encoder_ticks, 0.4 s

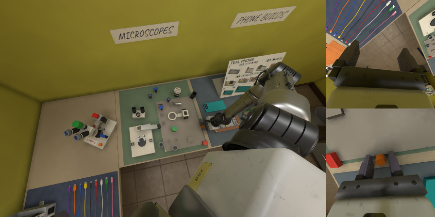R joints -11 71 -76 103 -48 -15 80, 91 -382 781, 27 33 -91, 77 -64 0, 37. L joints 62 85 -74 136 80 -83 51, 325 375 1142, 0 0 -100, 0 -100 0, 94. Torso joints 523. Base. Head -50 69. Camera 196 -43 1646, 23 -28 -93, -77 -64 0
1926,2858,1186,3216,1506,1874,2961,37,2749,3020,1208,3594,2955,1102,2625,94,523,0,0,2048,1479,2830

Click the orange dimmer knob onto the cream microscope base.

1927,2858,1186,3217,1507,1873,2959,0,2749,3020,1208,3594,2955,1102,2625,94,523,0,0,2048,1480,2830
